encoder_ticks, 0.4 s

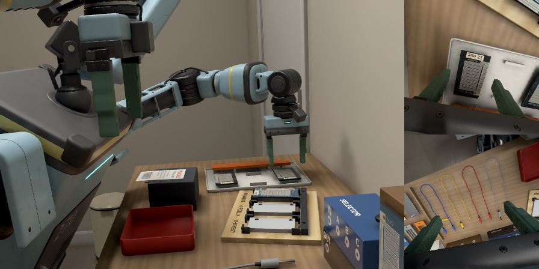R joints 36 134 38 111 147 -102 42, 319 -291 302, 0 0 -100, 0 100 0, 110. L joints 145 49 -109 84 105 -90 129, 576 344 60, 0 -1 -100, -99 -11 0, 74. Torso joints 323. Base. Camera 470 -818 385, -10 97 -20, 99 9 -7
2455,3576,2480,3308,3723,890,2526,110,3702,2609,812,3008,3241,1020,3515,74,323,0,0,2048

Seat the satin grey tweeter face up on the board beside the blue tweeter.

2455,3576,2480,3308,3723,890,2526,110,3693,2611,811,3010,3236,1028,3516,74,323,0,0,2048
